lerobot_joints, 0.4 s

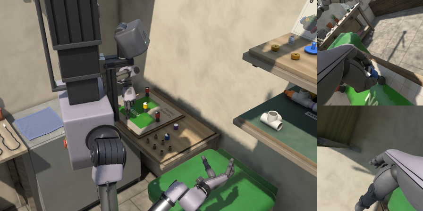R joints -12 26 134 56 -27 82, 479 -197 371, 36 91 21, 93 -32 -19, 96, tips 15 -12 123, 26 105 124, 5 106 125, -16 106 122, -40 102 103. L joints 13 59 54 86 -107 -127, 297 637 107, 0 0 -100, 16 99 0, 20, tips 15 -31 124, 22 -66 125, 5 -65 125, -12 -43 56, -28 -40 51. Torso joints 589. Base. Camera -83 -1152 1385, 26 78 -57, 95 -31 0
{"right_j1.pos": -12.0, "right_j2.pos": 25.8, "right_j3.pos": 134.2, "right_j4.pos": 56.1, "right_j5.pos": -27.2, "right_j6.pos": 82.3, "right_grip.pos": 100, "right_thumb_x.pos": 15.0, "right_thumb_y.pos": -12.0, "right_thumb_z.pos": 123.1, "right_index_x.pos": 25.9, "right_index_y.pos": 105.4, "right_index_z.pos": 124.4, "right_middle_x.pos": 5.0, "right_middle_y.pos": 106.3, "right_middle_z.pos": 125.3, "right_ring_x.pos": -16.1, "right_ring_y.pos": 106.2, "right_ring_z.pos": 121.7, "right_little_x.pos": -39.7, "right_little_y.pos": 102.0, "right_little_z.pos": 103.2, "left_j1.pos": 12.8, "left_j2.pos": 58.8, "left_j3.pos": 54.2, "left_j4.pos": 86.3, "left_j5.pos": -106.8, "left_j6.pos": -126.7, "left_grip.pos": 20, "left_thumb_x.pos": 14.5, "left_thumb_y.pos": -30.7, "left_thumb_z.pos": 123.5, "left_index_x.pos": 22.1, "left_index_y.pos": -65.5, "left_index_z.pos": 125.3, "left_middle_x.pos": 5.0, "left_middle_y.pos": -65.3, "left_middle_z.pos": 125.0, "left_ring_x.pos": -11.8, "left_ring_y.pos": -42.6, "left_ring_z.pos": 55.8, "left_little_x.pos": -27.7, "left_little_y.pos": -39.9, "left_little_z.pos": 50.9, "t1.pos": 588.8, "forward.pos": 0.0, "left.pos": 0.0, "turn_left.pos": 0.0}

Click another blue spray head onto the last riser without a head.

{"right_j1.pos": -12.1, "right_j2.pos": 26.1, "right_j3.pos": 134.2, "right_j4.pos": 56.1, "right_j5.pos": -27.0, "right_j6.pos": 82.4, "right_grip.pos": 100, "right_thumb_x.pos": 15.0, "right_thumb_y.pos": -12.0, "right_thumb_z.pos": 123.1, "right_index_x.pos": 25.9, "right_index_y.pos": 105.4, "right_index_z.pos": 124.4, "right_middle_x.pos": 5.0, "right_middle_y.pos": 106.3, "right_middle_z.pos": 125.3, "right_ring_x.pos": -16.1, "right_ring_y.pos": 106.2, "right_ring_z.pos": 121.8, "right_little_x.pos": -39.7, "right_little_y.pos": 102.0, "right_little_z.pos": 103.2, "left_j1.pos": 15.1, "left_j2.pos": 55.7, "left_j3.pos": 49.7, "left_j4.pos": 81.5, "left_j5.pos": -105.7, "left_j6.pos": -129.8, "left_grip.pos": 5, "left_thumb_x.pos": 23.1, "left_thumb_y.pos": -77.7, "left_thumb_z.pos": 95.5, "left_index_x.pos": 20.1, "left_index_y.pos": -37.6, "left_index_z.pos": 113.3, "left_middle_x.pos": 5.0, "left_middle_y.pos": -39.4, "left_middle_z.pos": 111.0, "left_ring_x.pos": -11.6, "left_ring_y.pos": -42.3, "left_ring_z.pos": 55.9, "left_little_x.pos": -27.2, "left_little_y.pos": -39.1, "left_little_z.pos": 51.6, "t1.pos": 588.7, "forward.pos": 0.1, "left.pos": 0.2, "turn_left.pos": 0.0}
